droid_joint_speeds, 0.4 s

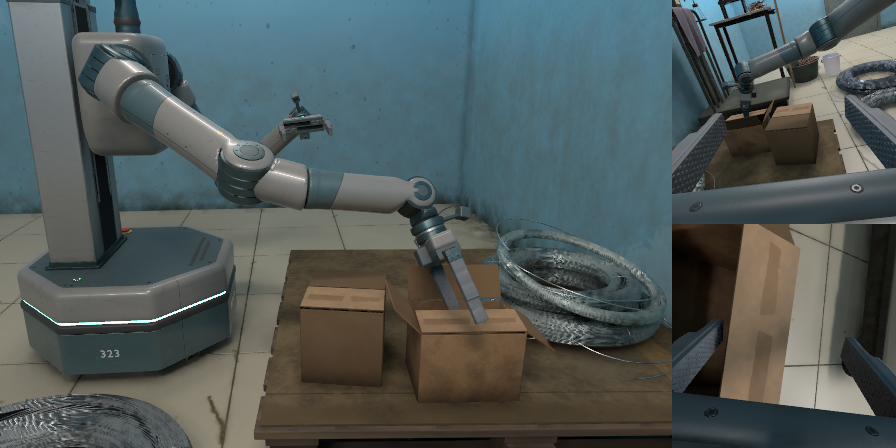R joints 57 39 -58 52 -150 69 15, 793 -597 315, 33 -49 -81, -5 -86 50, 128. L joints 20 24 -1 115 106 -81 128, 516 108 585, 5 -100 -9, -99 -4 -11, 128. Torso joints 245. Camera 455 -1465 772, 9 95 -29, 100 -9 0

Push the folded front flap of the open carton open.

[0.06, 0.08, 0.01, 0.13, 0.04, 0.12, -0.03, 0.00, 0.00, 0.00, 0.00, 0.00, 0.00, 0.00, 0.00, 0.00, 0.000]
